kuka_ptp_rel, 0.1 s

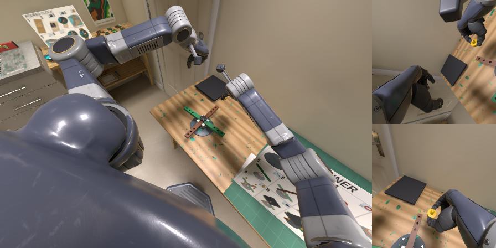R joints -7 65 -61 69 21 -79 88, 590 134 212, 11 37 -92, 96 -28 0, 10, tips 16 29 124, 15 64 125, 7 45 63, -10 43 56, -22 42 51. L joints 62 96 -80 94 71 -63 1, 582 320 330, 20 37 -91, -89 46 -1, 30, tips 15 -16 124, 15 -77 125, 6 -44 74, -10 -40 66, -21 -39 60. Torso joints 629. Base. Head 34 57. Camera 92 41 677, 44 30 -84, 56 -83 0

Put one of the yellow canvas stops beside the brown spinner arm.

R: PTP_REL {A1 -1.98, A2 -0.54, A3 -0.54, A4 -3.28, A5 -0.81, A6 2.56, A7 0.91}
R: GRIP(0.0)
R: SET_index({index_x -0.1, index_y -0.9, index_z 0.0})
